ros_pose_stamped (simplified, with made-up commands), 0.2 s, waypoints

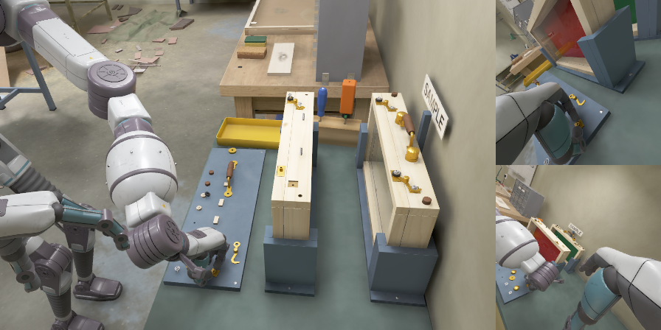R 620 -516 346, 25 15 -96, 84 46 29, 119, tips 21 -14 152, 30 130 154, 6 130 155. L 730 -280 7, 0 0 -100, -37 -93 0, 3, tips 24 -42 133, 27 -75 136, 9 -55 93. Base. Camera 952 -829 783, -16 77 -62, 99 15 -6
right_pose: {position: {x: 0.6198, y: -0.5158, z: 0.3463}, orientation: {x: 0.502, y: 0.852, z: 0.130, w: 0.071}}
right_gripper: {position: 0.1190}
right_thumb: {thumb_x: 0.0213, thumb_y: -0.0136, thumb_z: 0.1519}
right_index: {index_x: 0.0299, index_y: 0.1296, index_z: 0.1536}
right_middle: {middle_x: 0.0057, middle_y: 0.1303, middle_z: 0.1545}
left_pose: {position: {x: 0.7299, y: -0.2800, z: 0.0066}, orientation: {x: 0.982, y: -0.188, z: -0.001, w: 0.001}}
left_gripper: {position: 0.0027}
left_thumb: {thumb_x: 0.0240, thumb_y: -0.0416, thumb_z: 0.1334}
left_index: {index_x: 0.0266, index_y: -0.0746, index_z: 0.1355}
left_middle: {middle_x: 0.0089, middle_y: -0.0547, middle_z: 0.0927}
base: {forward: 0.0000, left: 0.0000, turn_left: 0.000}

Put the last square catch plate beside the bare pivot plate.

right_pose: {position: {x: 0.6198, y: -0.5161, z: 0.3458}, orientation: {x: 0.502, y: 0.852, z: 0.130, w: 0.071}}
right_thumb: {thumb_x: 0.0212, thumb_y: -0.0135, thumb_z: 0.1519}
left_pose: {position: {x: 0.7300, y: -0.2800, z: 0.0016}, orientation: {x: 0.982, y: -0.189, z: 0.000, w: 0.001}}
left_thumb: {thumb_x: 0.0239, thumb_y: -0.0422, thumb_z: 0.1334}
left_index: {index_x: 0.0265, index_y: -0.0746, index_z: 0.1354}
left_middle: {middle_x: 0.0089, middle_y: -0.0549, middle_z: 0.0919}
base: {forward: 0.0002, left: 0.0001, turn_left: 0.000}
